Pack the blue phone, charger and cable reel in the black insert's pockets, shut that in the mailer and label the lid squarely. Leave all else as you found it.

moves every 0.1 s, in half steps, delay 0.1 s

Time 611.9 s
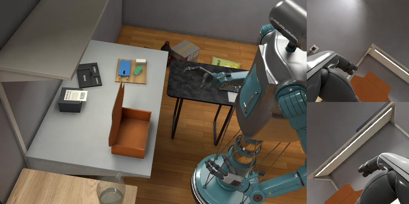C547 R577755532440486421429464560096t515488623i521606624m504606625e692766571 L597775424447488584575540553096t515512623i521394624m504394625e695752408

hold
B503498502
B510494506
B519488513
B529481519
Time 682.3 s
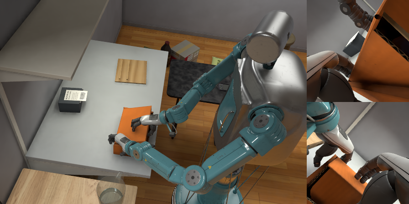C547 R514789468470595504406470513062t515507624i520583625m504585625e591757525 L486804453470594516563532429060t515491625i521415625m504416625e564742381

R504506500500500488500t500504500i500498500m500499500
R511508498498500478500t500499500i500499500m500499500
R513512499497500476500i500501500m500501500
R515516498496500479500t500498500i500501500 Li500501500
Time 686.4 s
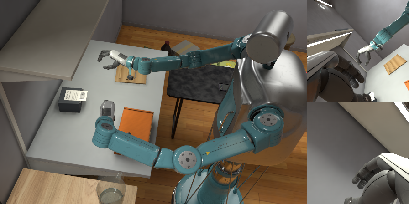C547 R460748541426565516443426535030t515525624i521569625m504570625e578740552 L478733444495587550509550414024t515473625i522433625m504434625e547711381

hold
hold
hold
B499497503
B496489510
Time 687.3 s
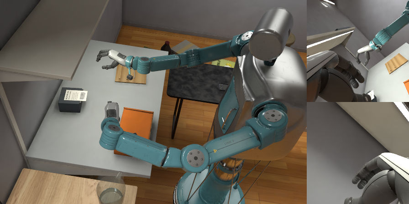C547 R459747539425564512442425532030t515525624i521569625m504570625e577739556 L484733443492587549514550415024t515473625i522433625m504434625e556711384

B484442552
B484440554
B484440554
B485444551
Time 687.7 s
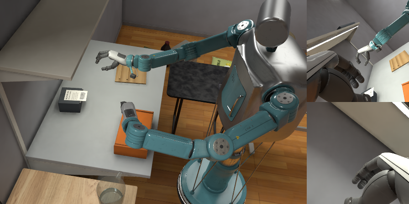C547 R459747536423564501437425523030t515525624i521569625m504570625e572739570 L498733444484587548527550418024t515473625i522433625m504434625e578711397

B486450545
B488459537
B491470528
B495482517
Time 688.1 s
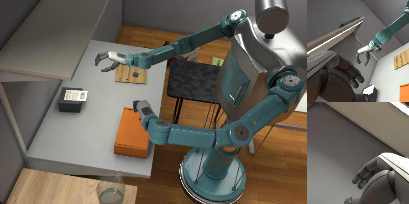C547 R459748532424564490435425514030t515525624i521569625m504570625e566739582 L510733447478587545538550422024t515473625i522433625m504434625e597711411

B498493506
hold
hold
hold
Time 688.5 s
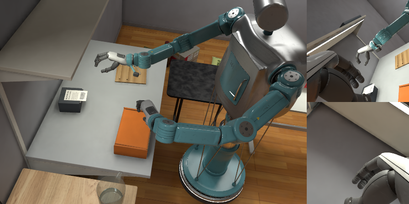C547 R458748531425564487434425512030t515525624i521569625m504570625e565739584 L513733448477587544540550423024t515473625i522433625m504434625e600711415

hold
hold
hold
hold
R500504500e503508495 L500504500
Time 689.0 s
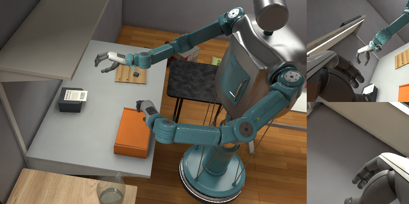C547 R458748531425564488434425512030t515525624i521569625m504570625e565739584 L513733447477587544540550423024t515473625i522433625m504434625e600711415

R500514500e508526489 L500514500e497526505
R500528498e511546482 L500528500e495548507
R500540498e513562480 L498540500e495562507
R498550500e513568480 L498548500e495568505
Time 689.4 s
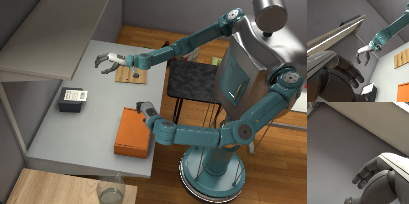C547 R459751531425565487434426512030t515525624i521569625m504569625e566744582 L513736448477587544540550423024t515473625i522433625m504434625e600716416

R500556500e513568480 L498554500e495570505
R500550500500500500500e510562484 L500550500e496564503
R500542500e506556487 L500544500e496558499
R500540500e502554489 L500538500e495554497
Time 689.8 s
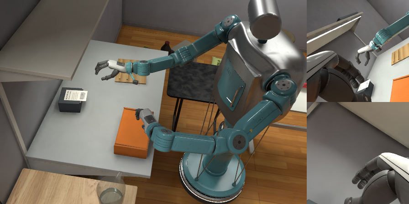C547 R458761531425565487434426512030t515525624i521569625m504569625e569758579 L512747448477587544540550423024t515473625i522433625m504434625e599730416

R500542500e502556489 L500542500500500498500e495554497
R500544500e502556489 L500544500e496558499
R500542500e502556489 L500542500e495558497
R500542498e502556489 L500540500e495558497
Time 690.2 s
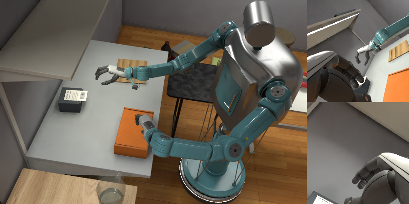C547 R458770531425565487434426512030t515525624i521569625m504569625e570769577 L512756447477587544541549423024t515473625i522433625m504434625e598741416

R500542500e502556488 L500542500e495558497
R500542500e504556487 L500544500e495558497
R500540500e504556487 L500542500e495556497
R500542500e504556487 L500540500e495558497
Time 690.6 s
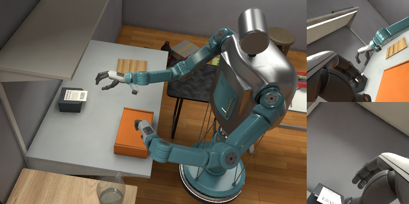C547 R458779531425565487434426512030t515525624i521569625m504569625e570781574 L512764448477587544541549423024t515473625i522433625m504434625e597753415

R500542500e504556485 L500540500e495558497
R500540500e503556483 L500540500e495558497
R500538500e505556481 L500538500e495558497
R500532500e505556481 L500534500e493558497
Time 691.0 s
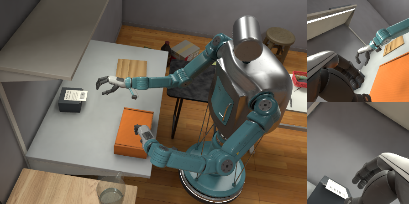C547 R458788531425565487434426512030t515525624i521569625m504569625e571793571 L512773448477587544541550423024t515473625i522433625m504434625e596765414

R500522500e503548479 L502524502e491550497
R500508502e505528479 L502510500500500502500e494530501
L502498500
hold
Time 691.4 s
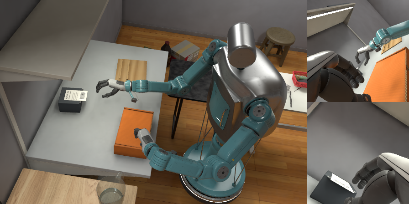C547 R458792531425565487434426512030t515525624i521569625m504569625e572802567 L512778447477587544541550423024t515473625i522433625m504434625e595775414

hold
R500504500
hold
R494502499
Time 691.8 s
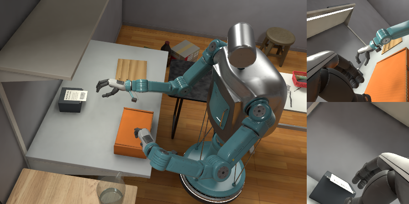C547 R458792531425565487434426512030t515525624i521569625m504569625e572802567 L513777447476587544540550423024t515473625i522433625m504434625e595775414

R473508494e475484506
R450514490e454470514
R438518492500498500500e443460513
R438516492e447456509
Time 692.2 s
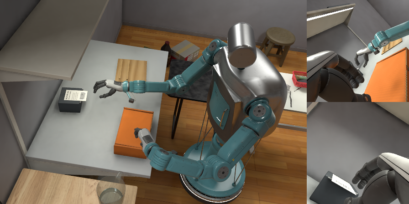C547 R453793530425565487434426512030t515525624i521569625m504569625e567799568 L513777447476587544540550423024t515473625i522433625m504434625e595775414

R444510495e452454502 L500500500
R453504498e459456497
R460502500e468464491
R470500501e478472487
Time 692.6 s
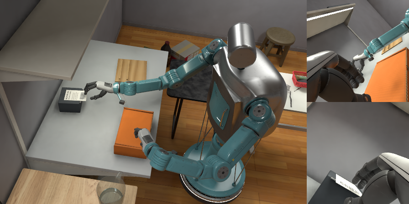C547 R441796529425565487434426511030t515525624i521569625m504569625e557790568 L513777447476587544540550423024t515473625i522433625m504434625e595775414

R486502498e489486492
R496498499 L500500500
hold
hold
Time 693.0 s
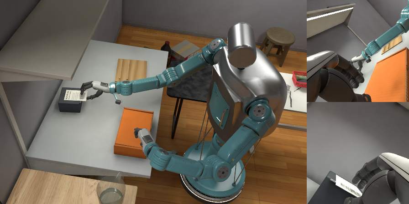C547 R438796529425565487434426511030t515525624i521569625m504569625e554786567 L513777447476587544540550423024t515473625i522433625m504434625e595775414

Rt500501500m500499500
Rt500505500i500496500m500496500
Rm500496500
Rt500505500i500496500m500495500
Rt500504500i500496500m500495500
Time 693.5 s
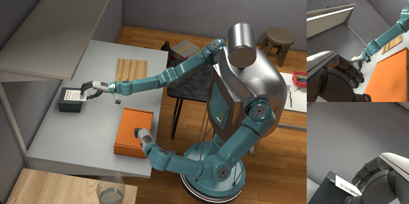C547 R437796529425565487434426511023t515528624i521567625m504566625e554786567 L513777448477587544540550423024t515473625i522433625m504434625e595775414

Rt500504500i500496500m500495500
Rt500504500i500496500m500495500
Rt500504500i500496500m500495500
Rt500504500i500496500m500495500
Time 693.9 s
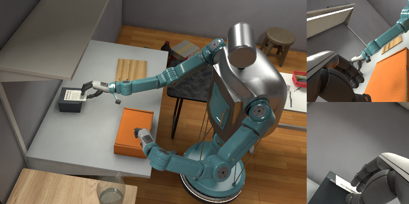C547 R437796529425565487434426511013t515533624i521562625m504560625e554786567 L513777448477587544540550423024t515473625i522433625m504434625e595775414

Rt500505500i500496500m500495500
Rt500505500i500495500m500500499
Rt500500499i500495500m500500499
Ri500495500
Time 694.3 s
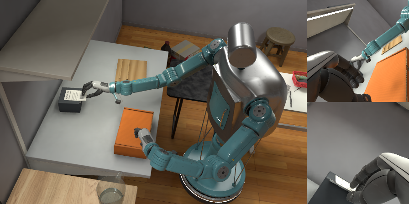C547 R438795529425564487434426511006t515537625i521557625m504557626e554786567 L513777448476587544540550423024t515473625i522433625m504434625e595775414

R500502500t500498500i500495500
Rt500506499i500498499
Rt501512497i499497498m500498499
Rt502517495i499495497m500496499
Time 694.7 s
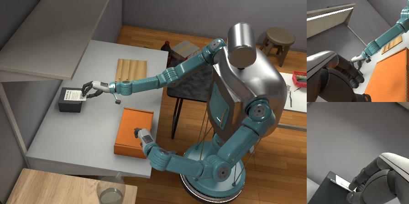C547 R438796529425565487434426511005t515535625i521553626m504558625e554786567 L513777448477587544540550423024t515473625i522433625m504434625e595775414

Rt501513496i499493497m500495498
Rt501510497
Rt501508497i499491496m500494497
hold
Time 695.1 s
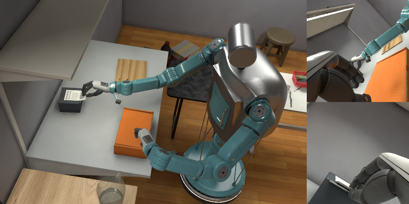C547 R438795529424564487434425511000t515541623i521554625m504559625e554786567 L513777447476587544540550423024t515473625i522433625m504434625e595775414

hold
R504482501t501509497i500493497
R511456502
R518434501
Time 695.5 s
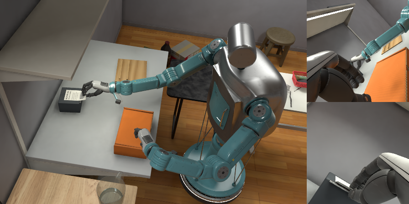C547 R438794529425564487434425511000t515541623i520553625m504557624e554786567 L513778447477587544540550423024t515473625i522433625m504434625e595775414

R524426500t501506498i500495498m501498500
R531426493500500502500t500504499i500496499m501499500e493496530
R542432483502502502500e493494530
R561450464503504504500e499500518
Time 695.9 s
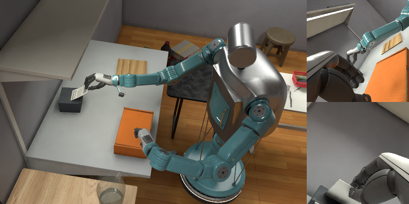C547 R443780528424564487435425511000t515542623i521553624m504555624e554786572 L513778447477587544540550423024t515473625i522433625m504434625e595775414

R578470447505504505500t501506498i499495498e507508507
R587490437507506507500t501507497i499494497m500498499e512514496
R588500433507506507500t501509497e508510489
R588504431507506507500e512512476
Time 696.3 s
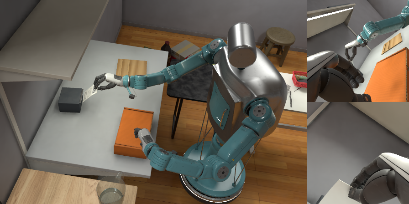C547 R458772519422562492437423510000t515542623i521552625m505555624e555788574 L513777447476587544540550423024t515473625i522433625m504434625e595775414

R590504431507506507500i500493498m500497499e520518460
R590504431507506507500e526520449
R590504431507506507500i500492497e528518445
R588502431507508507500e529514443
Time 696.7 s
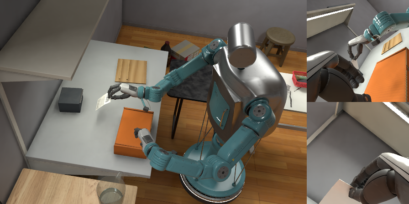C547 R476773505419558498442419509000t515542624i521552625m505555624e559791567 L513778448477587544540550423024t515473625i522433625m504434625e595775414

R590504431507508507500e527510441
R588504431505506507500e512494447
R586504433505506507500e496478452
R577502441507506505500e488468453
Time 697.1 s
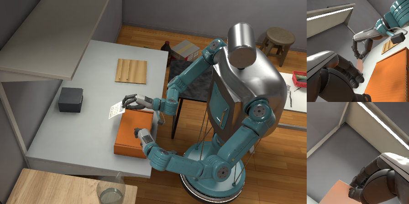C547 R495774491416554504447416508000t515542624i522552625m505555624e563793556 L513778447477587544540550423024t515473625i522433625m504434625e595775414

R569502448507504503500e491468455
R552502459505504503500e492470463
R536502472e494476473
R518502487e496486487
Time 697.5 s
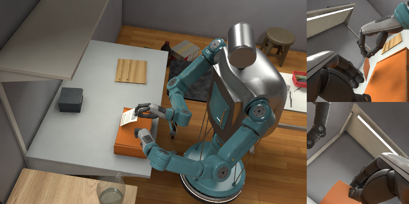C547 R509774481414550510451413506000t515542624i522552625m505555624e561786547 L513777448477587544540550423024t515473625i522433625m504434625e595775414

R505500495
hold
hold
hold
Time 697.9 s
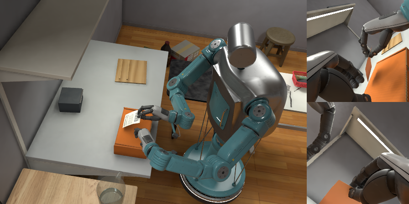C547 R511774479414550510451413506000t515542624i522552625m505555624e561785545 L513777448476587544540550423024t515473625i522433625m504434625e595775414

R500508502488500502500e497500505
R501516504478498504500e493498509 L496500503
R503522504474498504500e491496510 L479504518
R507524503478498504500e493496507 L457508537
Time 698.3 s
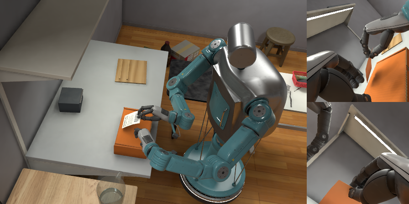C547 R512776479413549506452413513000t515542624i522552625m505555624e560784546 L512778448477587544540550423024t515473625i522433625m504434625e595775414

R511526502e501504504 L434514555
R514526500496500499500e508510501 L422514567
R516528497e512512498 L425516577
R516528497 L438518579500498500500
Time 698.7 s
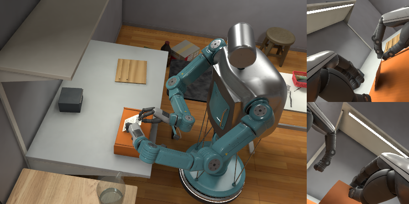C547 R514781479412548500453414521000t515542624i522552625m505555624e560785547 L500780458477587544540550423024t515473625i522433625m504434625e585771423

R516528497 L462522579
R514528498 L488526575
R512526498 L507526570
R508522499 L516524562
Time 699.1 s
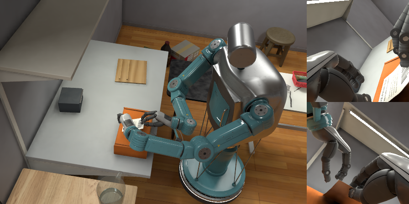C547 R517787479413549500452415521000t515542624i522552625m505555624e563788546 L492784474477587544541550424024t515473625i522433625m504434625e579769434

R506514499e512512500 L514526546
Rt501510496m500496498 L508528525
L504526510
L500522502
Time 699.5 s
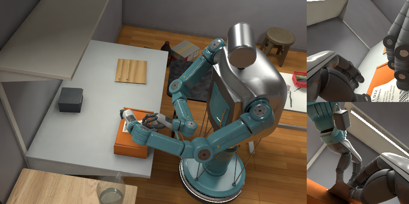C547 R518790479413549500452415521000t515542624i522552625m505555624e565790546 L494790484477587544541550424024t515473625i522433625m504434625e581776437

L500514500
hold
Lt499502500
Lt499503500
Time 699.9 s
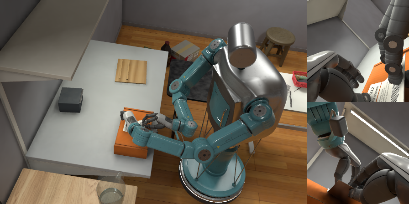C547 R518790479413549500452415521000t515542623i522552625m504555624e565790546 L495792484476586544541550424022t516470624i522433625m504434625e582777437

hold
Rt501505499i499497499m500498500 Lt499504501
Rt499500500i500499500m500499500 L500510502t499505501
Rt500499500i500501500m500501500 L500512502
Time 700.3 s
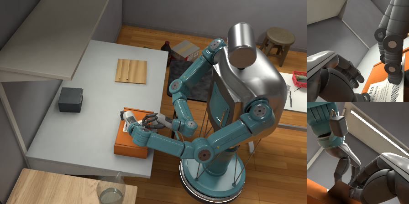C547 R518790479413549500452415521000t515542624i522552625m504555624e565790546 L495792484476587544541550424022t516470624i522433625m504434625e582777437

Rt500498500i500502500m500502500 Lt499506501
Rt500498500i500503500m500503500
Rt500497500i500503500m500503500 Lt499507502
Rt500496500i500503500
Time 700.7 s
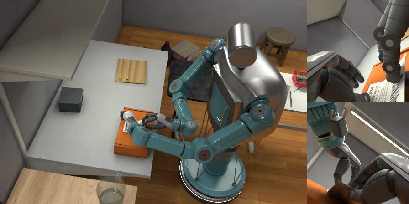C547 R518789479413549500452415521001t515540624i521554625m504557625e565790546 L495792484476586544541550424022t515470623i522433625m504434625e582777437

Lt499508502
Rt501497499
Lt499509501
hold
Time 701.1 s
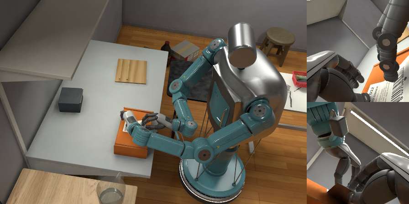C547 R518790479413549501452415521007t515535624i521557625m504559625e565790546 L495792484476586544541550424022t515471624i522433625m504434625e582777437

Rt501500500
Rt501501500 Lt499509502
R514494498 Lt499510502
R532488495t501502500
R551488492500498500500t500503500 L500514500
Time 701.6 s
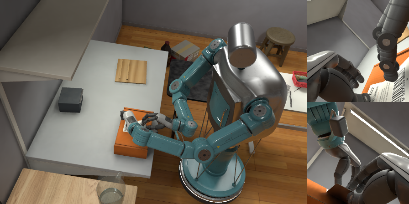C547 R518789479413549501452415521009t515533624i521557625m504559625e565790546 L495792484476586544541550424023t516471624i522433625m504434625e582777437

R561494490500496500500t500504499
R555502491505486495500t501505499 Lt494510501
R538510494512478488500t500503499 Lt494510501
R522516498516472483500 Lt494510501
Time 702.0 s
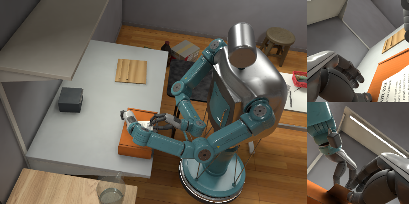C547 R529788477413550498451415518007t515536623i521557625m504559625e568792546 L495792484477586544541550424023t518472624i522433625m504434625e582777437

R516516497516470483500
R516514497516468483500t500499501 Lt493510501
R514516498514470486500e495512541
R512524498512472486500e501514540 Lt493510501
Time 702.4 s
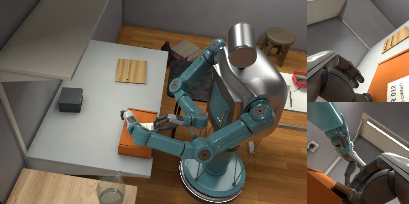C547 R534791476421560486440420497005t515537623i521557625m504559625e565793553 L495792485477586545541550424024t517472624i522433625m504434625e582777437

R508532499512476488500t500499500 Lt493510501
R498542500507486493500 L498512498t492510501
R490550500504494497500
R484542501 L497512496t492510501
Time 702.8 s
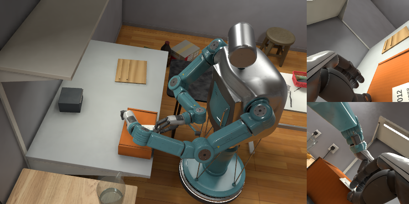C547 R536797476429567479436426481007t515536624i521557625m504559624e565796561 L495792485477586545541550424024t516472624i522433625m504434625e582777437

R476540504m500497499
R480514501 L507512495t499510501
Rt500501500i501501500 L524510496t503511502
R492504501500502498500 L539510494t505511502
